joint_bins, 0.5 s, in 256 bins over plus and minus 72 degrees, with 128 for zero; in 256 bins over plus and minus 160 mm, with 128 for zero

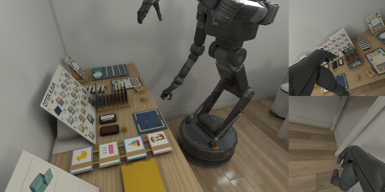R joints -5 10 -15 47 126 19 -69, 287 -283 506, 10 18 -98, 76 -65 -4, 9, tips 17 30 106, 18 64 108, 6 44 74, -10 40 66, -21 39 60. L joints 99 11 -66 75 60 -95 55, 562 -6 1268, 1 -5 -100, -100 6 -1, 96, tips 15 12 123, 21 -106 124, 4 -106 125, -13 -107 122, -28 -104 102. Torso joints 385. Base. Camera 976 869 1419, -32 -78 -54, -91 41 -5

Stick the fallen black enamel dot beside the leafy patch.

130 126 130 118 143 141 115 24 128 128 128 128 128 128 128 128 128 128 128 128 128 128 128 128 128 128 128 128 128 128 255 128 128 128 128 128 128 128 128 128 128 128 128 128 128 128 128 128 128 128
